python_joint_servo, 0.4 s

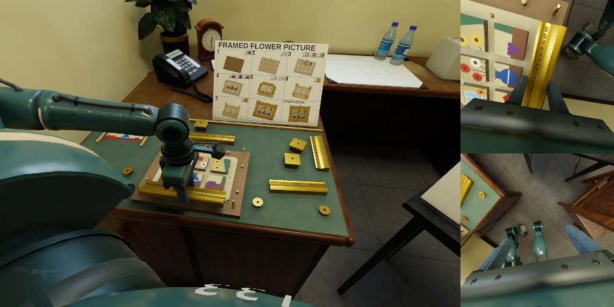R joints 116 50 -93 117 -67 97 -112, 373 -185 1047, 0 0 -100, 0 -100 0, 110. L joints 67 87 -86 130 77 -76 -18, 305 347 819, 0 0 -100, -89 -46 0, 39. Torso joints 340. Base. Head 37 43. Camera 96 50 1273, 58 44 -68, 61 -80 0
right.servo_j([2.026, 0.867, -1.627, 2.034, -1.175, 1.699, -1.957])
right.gripper.move(0.110)
left.servo_j([1.177, 1.516, -1.507, 2.269, 1.339, -1.333, -0.318])
left.gripper.move(0.039)
torso.move(0.340)
base.move(0.000, 0.000, 0.000)
head.move(0.650, 0.750)

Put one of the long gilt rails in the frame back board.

left.servo_j([1.155, 1.507, -1.521, 2.258, 1.312, -1.305, -0.314])
left.gripper.move(0.029)
head.move(0.648, 0.750)
